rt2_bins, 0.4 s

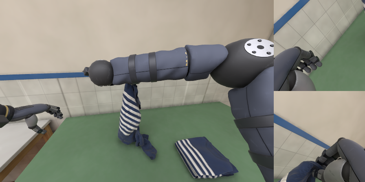R 590 -30 417, 55 -32 -77, 67 -39 64, 0, tips 15 40 125, 20 57 127, 3 54 126, -13 47 122, -27 49 109. L 500 338 262, 25 -11 -96, -89 36 -28, 60, tips 15 -9 124, 21 -84 126, 4 -85 125, -12 -85 122, -28 -87 109. Head -6 23. Camera 142 -9 555, 92 -9 -39, -10 -99 0

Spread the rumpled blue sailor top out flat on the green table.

0 144 146 86 134 141 133 255 128 128 128 128 128 128 128 128 128 128 128 128 128 128 128 130 129 127 130 132 144 96 128 128 128 128 128 128 128 128 128 128 128 128 128 128 128 128 128
